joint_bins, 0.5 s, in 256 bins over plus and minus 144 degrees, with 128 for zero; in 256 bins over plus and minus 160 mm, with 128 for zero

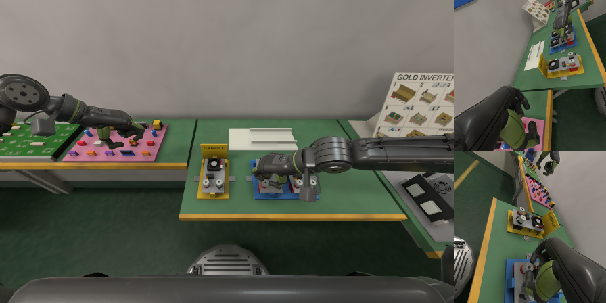R joints 111 60 -125 137 69 -36 26, 340 -126 50, 0 0 -100, 52 86 0, 6, tips 17 31 107, 18 61 108, 7 45 63, -10 43 56, -22 42 51. L joints 81 79 -69 110 108 -68 -26, 421 303 149, 0 0 -100, -57 82 0, 15, tips 17 -26 106, 17 -68 108, 6 -44 74, -10 -40 66, -21 -39 60. Torso joints 336. Base. Head 0 50. Camera 98 0 496, 64 0 -77, 0 -100 0

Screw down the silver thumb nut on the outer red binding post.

119 128 138 133 115 115 150 0 128 128 128 128 128 128 128 128 128 128 128 128 128 128 128 128 128 128 128 128 128 128 40 128 128 128 128 128 128 128 128 128 128 128 128 128 128 128 127 128 128 128 128 128
